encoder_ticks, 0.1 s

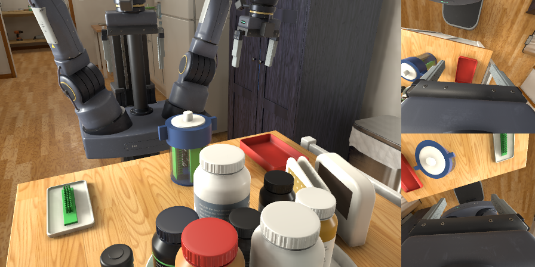R joints -29 14 7 86 -18 92 49, 382 -87 270, -1 0 -100, -20 -98 0, 109. L joints -3 1 4 95 -13 89 15, 362 250 240, -5 -11 -99, -13 99 -11, 110. Torso joints 507. Base. Camera 1164 -245 443, -84 35 -41, 39 92 -2
1722,2212,2131,3026,1845,3095,2601,109,2019,2054,2088,3132,1899,3055,2216,110,507,0,0,2048

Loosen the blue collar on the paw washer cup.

1716,2248,2102,3012,1841,3064,2751,70,2045,2080,2064,3143,2002,3025,2281,110,507,0,0,2048
